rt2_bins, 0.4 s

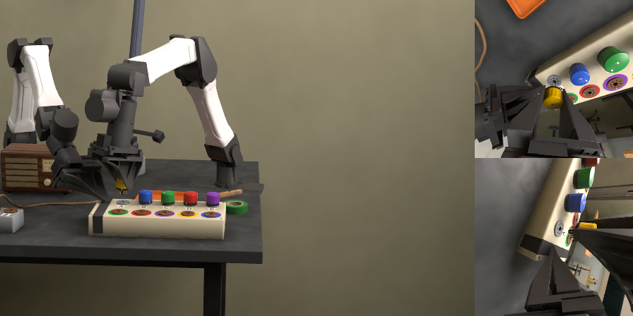R 428 76 59, 56 61 -56, 25 52 82, 0. L 421 123 94, 14 -14 -98, 61 80 -3, 31. Camera 2120 641 618, -96 -15 -25, -16 99 2

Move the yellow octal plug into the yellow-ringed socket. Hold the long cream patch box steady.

0 128 128 128 128 128 128 255 129 130 141 128 129 139 168
